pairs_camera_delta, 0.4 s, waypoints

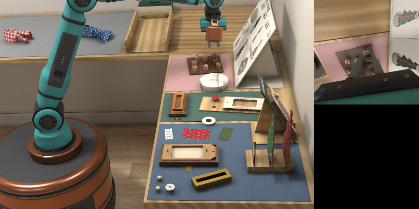R 254 -272 2254, 8 84 53, 100 -7 -5, 29. Camera 1862, -8 -84 -53

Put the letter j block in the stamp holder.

position x=+2 y=+35 z=+28 rotation rx=-0.1 ry=-0.4 rz=-0.2
